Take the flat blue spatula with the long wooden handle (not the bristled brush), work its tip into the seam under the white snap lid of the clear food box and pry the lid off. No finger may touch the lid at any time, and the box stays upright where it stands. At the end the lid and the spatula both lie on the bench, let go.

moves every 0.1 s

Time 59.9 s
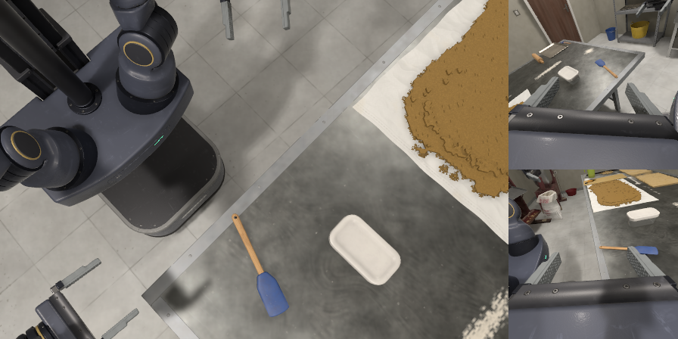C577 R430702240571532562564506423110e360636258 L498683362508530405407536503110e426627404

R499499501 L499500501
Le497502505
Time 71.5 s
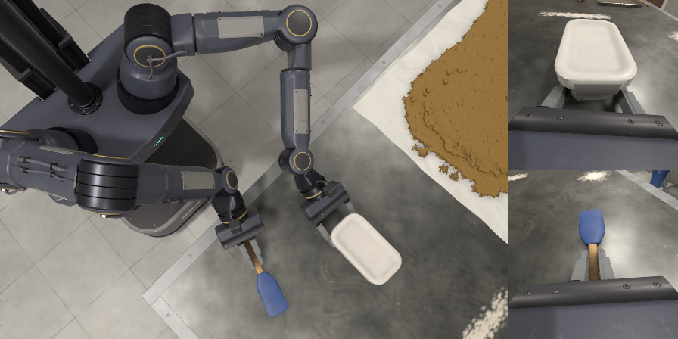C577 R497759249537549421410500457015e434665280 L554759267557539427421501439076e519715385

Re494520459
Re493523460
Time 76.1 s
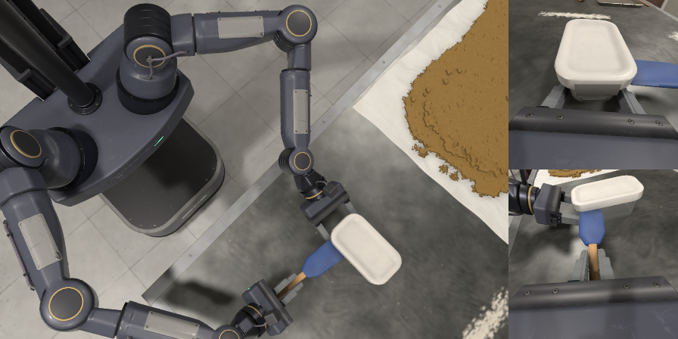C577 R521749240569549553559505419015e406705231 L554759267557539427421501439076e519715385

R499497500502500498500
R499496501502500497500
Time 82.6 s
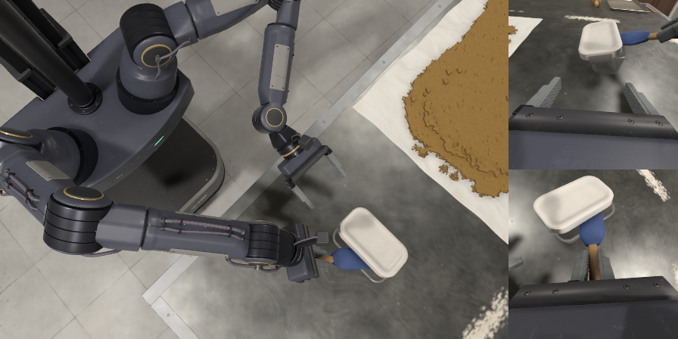C577 R536736253563577489515473405015e426661267 L541747293563539433427500432105e514706408

R511509512e514509515
R509507510e511508513
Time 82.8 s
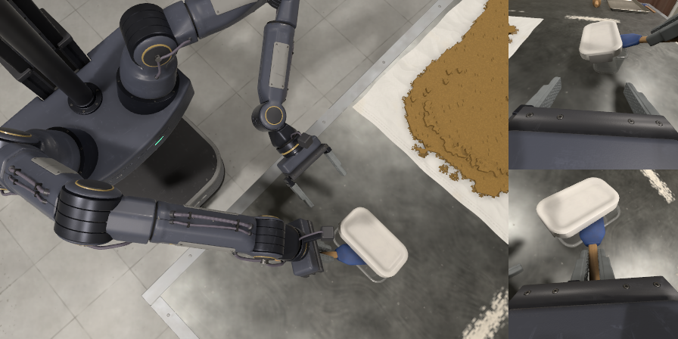C577 R539738255563577489515473405015e429663270 L541747294563539433427500432105e514706409

R506506507e509507509
R502502504 L499498500
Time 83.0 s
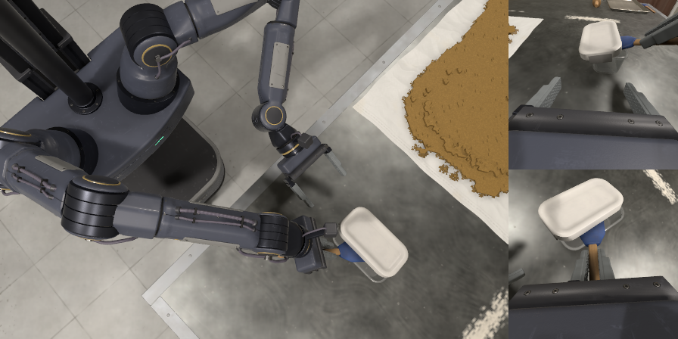C577 R540739256563577489515473405015e431664272 L541747294563539433427500432105e514706409

R500500501
hold
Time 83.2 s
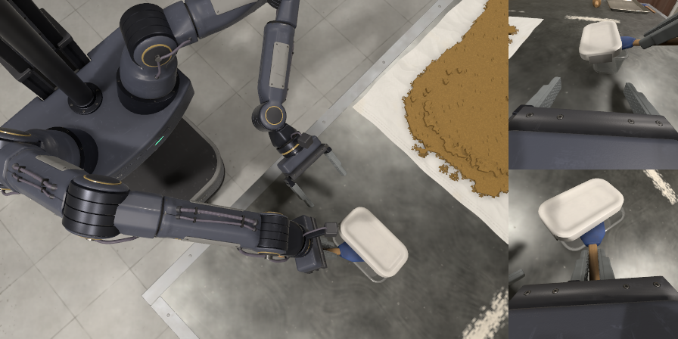C577 R540739256563577489515473405015e431664273 L541747294563539433427500432105e514706409

hold
R498500500502500497500
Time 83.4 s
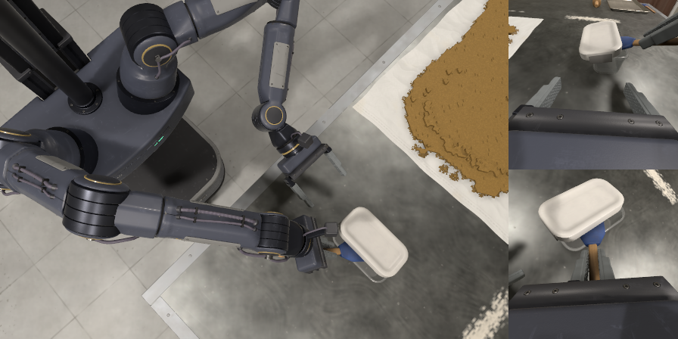C577 R540739257563577489515474405015e431665273 L541747294563539433427500432105e514706409

R498501500505500495500
R497501499506500493500e495500490
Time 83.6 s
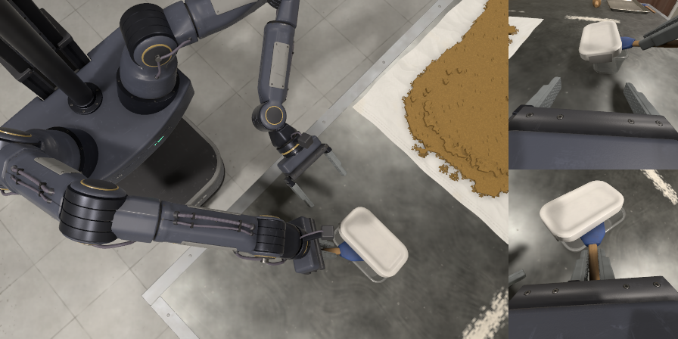C577 R540740256566574492514477404015e430664270 L541747294563539433427500432105e514706409

R497501499506500493500
R497501499507500493500
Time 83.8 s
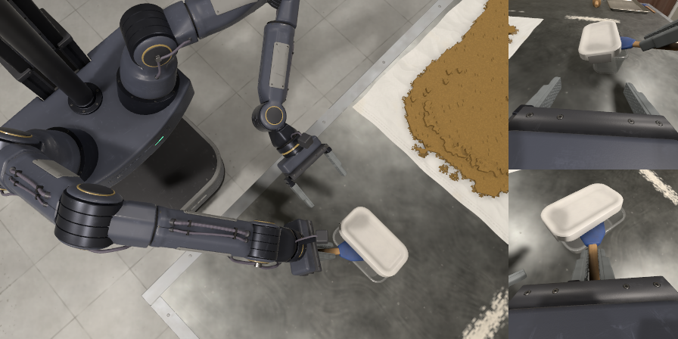C577 R540740256570571495513481403015e429664269 L541747294563539433427500432105e514706409

R498502498507500492500
R498502498507500492500
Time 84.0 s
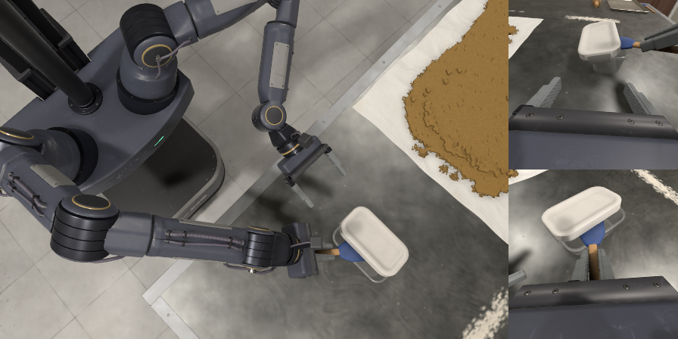C577 R540741256575567499512485402015e427665264 L541747294563539433427500432105e514706409

R498502500507500493500
R498502500507500493500
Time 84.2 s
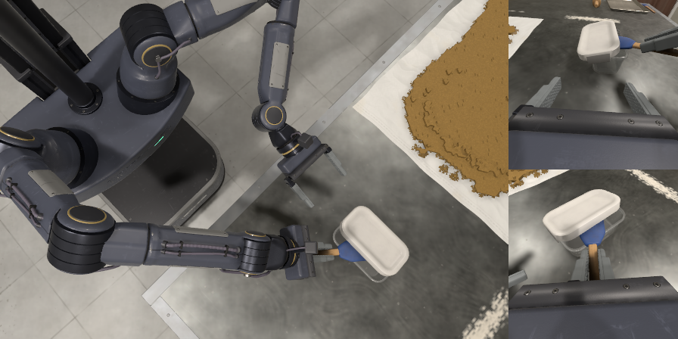C577 R539742256578563502511490401015e425667260 L541747294563539433427500432105e514706409

R499503500507500492500
R499502500507499492500
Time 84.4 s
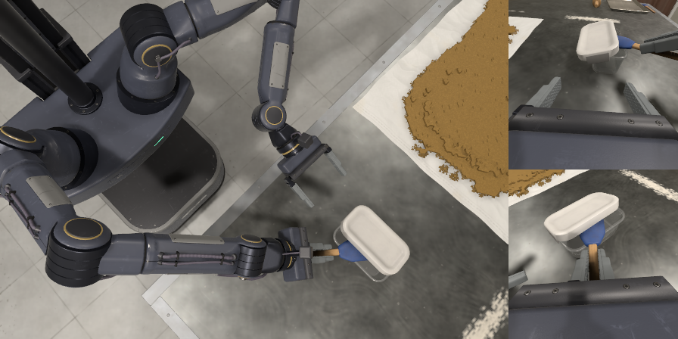C577 R540742256582558505511494401015e423670255 L541747294563539433427500432105e514706409

R499502501507499493500
R498502500507500493500
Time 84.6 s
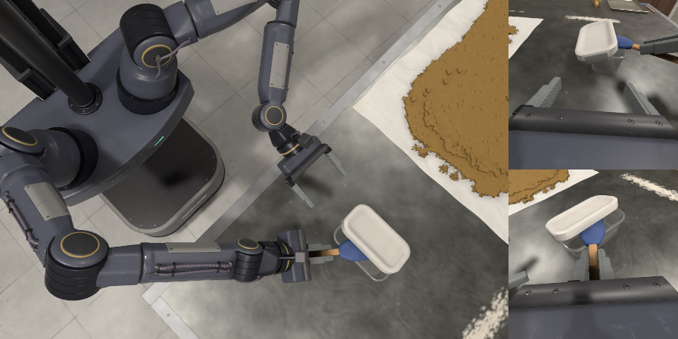C577 R540743256584553509511499401015e421675250 L541747294563539433427500432105e514706409

R498502500507500493500
R498499499507500493500
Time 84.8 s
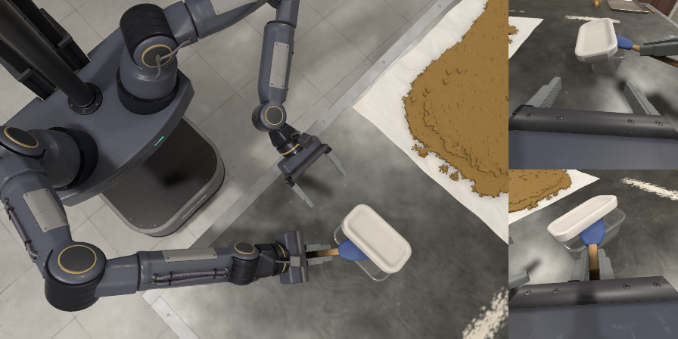C577 R539744256587548511511503401015e418679245 L541747294563539433427500432105e514706409

R499496499507500493500
R498493499506500493500
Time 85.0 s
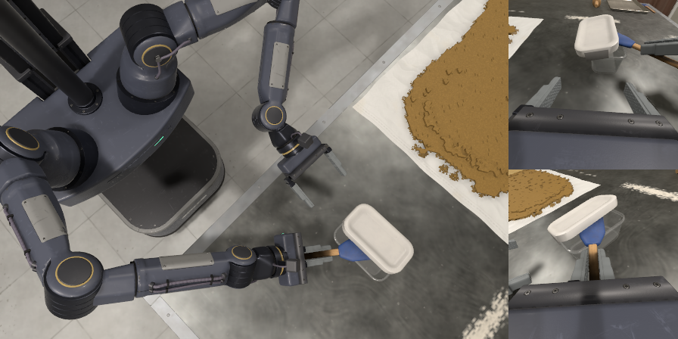C577 R539743256589543513511508401015e416684241 L541747294563539433427500432105e514706409

R497492500504500495500
R498494500
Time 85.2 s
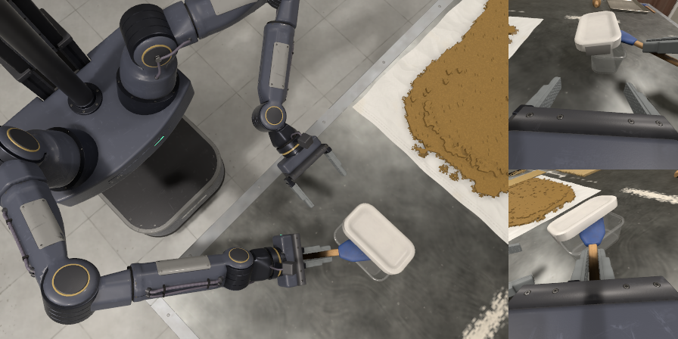C577 R539741255590540514511510401015e414687238 L541747294563539433427500432105e514706409

hold
hold
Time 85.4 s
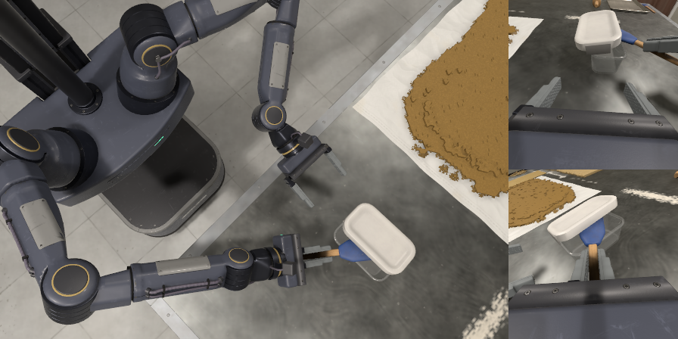C577 R539741255590540514511510401015e414688238 L541747294563539433427500432105e514706409

hold
R494496498500501499500
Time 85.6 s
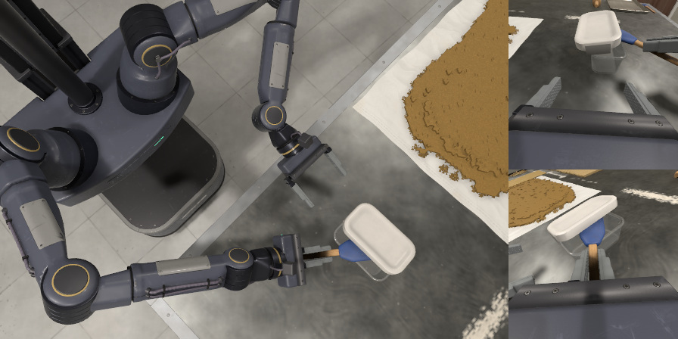C577 R539741255590540514511510401015e414688238 L541747294563539433427500432105e514706409

R488493495
R480491490500502500500
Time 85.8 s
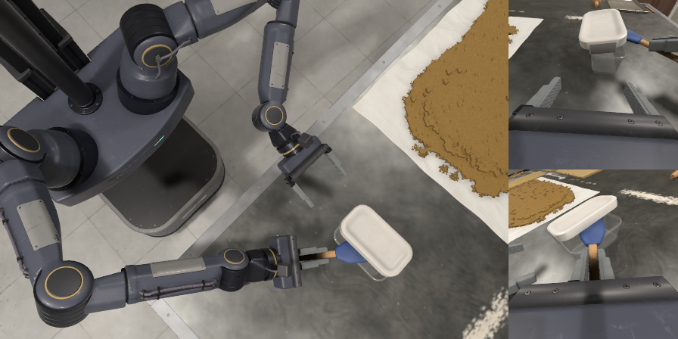C577 R536740254591540513510510401015e412686237 L541747294563539433427500432105e514706409

R474492486500504500500
R469496483500505500500
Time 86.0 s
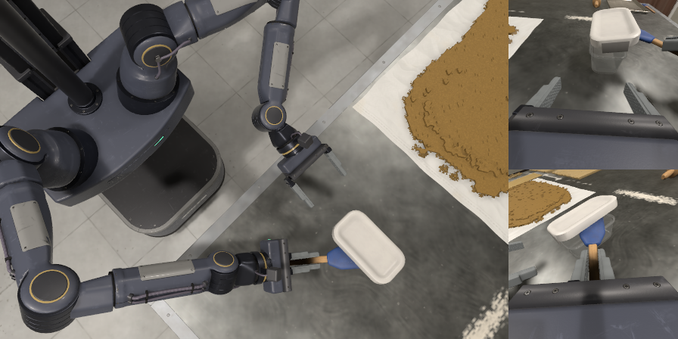C577 R530738251591540510506509401015e407682236 L541747294563539433427500432105e514706409

R465499481500506499500
R463500481500506499500
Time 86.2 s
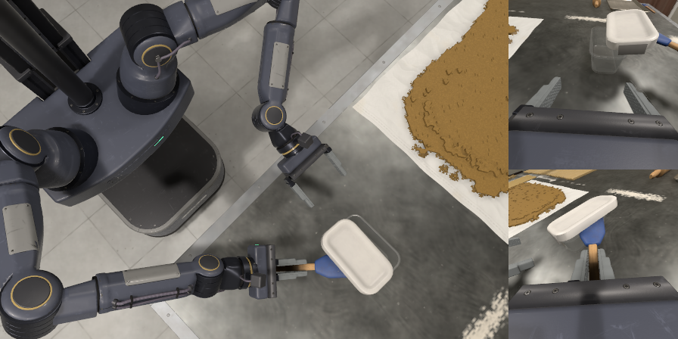C577 R522739247592540505502509400015e401679233 L541747294563539433427500432105e514706409

R464500481500506500500
R467503483500505501500e477490494
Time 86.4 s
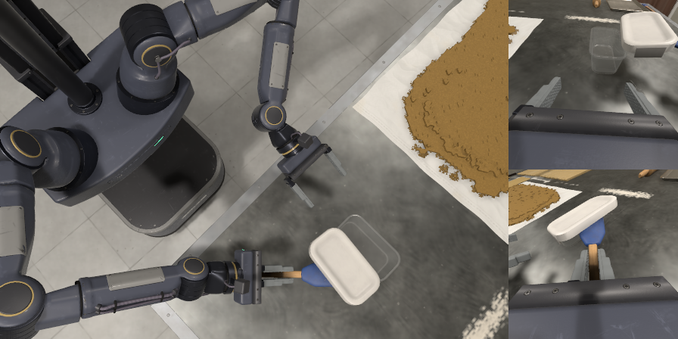C577 R515739243592540501497509400015e395677231 L541747294563539433427500432105e514706409

R470507484500504501500e480493495
R478512489499503501500e488499496
